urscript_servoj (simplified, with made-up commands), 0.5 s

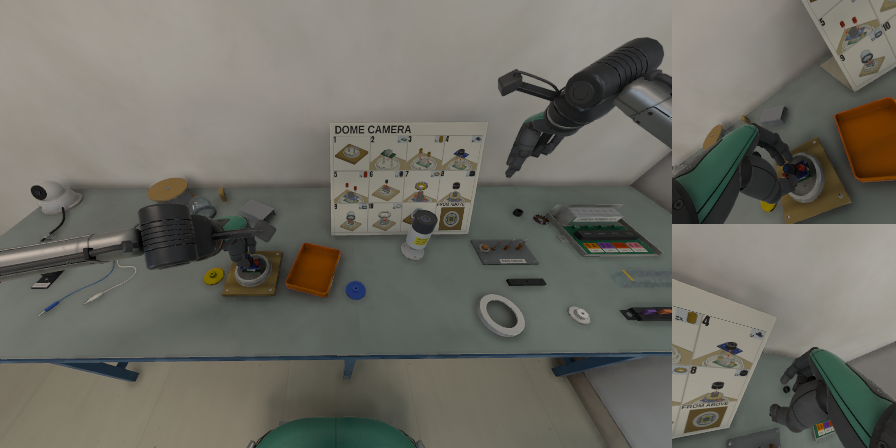R joints 81 61 -51 94 48 -86 53, 632 -387 903, 1 -1 -100, 87 -49 1, 20, tips 14 23 125, 15 70 126, 6 44 74, -10 41 66, -21 39 59. L joints 98 68 -97 135 41 -74 82, 475 190 782, 1 0 -100, -99 -11 -1, 20, tips 15 -29 125, 24 -64 125, 6 -64 125, -10 -41 66, -22 -39 60. Torso joints 143. Base. Head 0 32. Camera 202 0 1178, 68 0 -74, 0 -100 0
right: servoj([1.4181, 1.0604, -0.8900, 1.6342, 0.8459, -1.5046, 0.9216])
right: rq_move(203)
right: set_thumb([0.014, 0.023, 0.125])
right: set_index([0.015, 0.070, 0.126])
right: set_middle([0.006, 0.044, 0.074])
right: set_ring([-0.010, 0.041, 0.066])
right: set_little([-0.021, 0.039, 0.059])
left: servoj([1.7095, 1.1954, -1.6996, 2.3540, 0.7128, -1.2851, 1.4311])
left: rq_move(203)
left: set_thumb([0.015, -0.029, 0.125])
left: set_index([0.024, -0.064, 0.125])
left: set_middle([0.006, -0.064, 0.125])
left: set_ring([-0.010, -0.041, 0.066])
left: set_little([-0.022, -0.039, 0.060])
set_torso([0.143])
set_base([0.000, 0.000, 0.0000])
set_head([-0.0005, 0.5627])

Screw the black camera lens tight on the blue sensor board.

right: servoj([1.4191, 1.0613, -0.8892, 1.6363, 0.8467, -1.5063, 0.9222])
right: rq_move(204)
right: set_thumb([0.015, 0.022, 0.125])
right: set_middle([0.006, 0.044, 0.073])
right: set_little([-0.022, 0.039, 0.059])
left: servoj([1.6479, 0.8557, -1.6066, 2.1661, 0.8619, -1.9065, 2.2181])
left: rq_move(201)
left: set_ring([-0.010, -0.041, 0.067])
left: set_little([-0.021, -0.039, 0.060])
set_base([0.000, 0.000, -0.0002])
